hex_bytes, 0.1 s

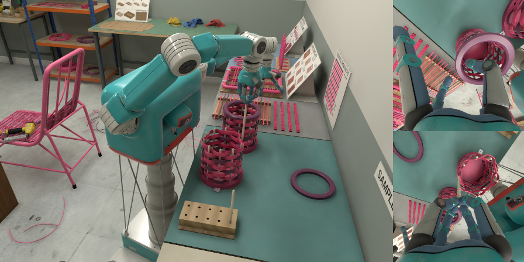R 199 518 1017, 1 100 3, -83 -1 56, 1, tips 0 -7 123, 8 0 122, 0 8 123, -7 0 123. L 309 599 1272, 0 100 -1, -21 -1 -98, 39, tips 0 26 123, 95 0 110, 0 -26 123, -95 0 109. Base. Camera 880, 1 54 84, 100 -2 0

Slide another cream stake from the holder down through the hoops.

8007F6851800800800FFF800800800800800800800800800800800800800800800800800800AF5800800800800800800800800800800800800800800800
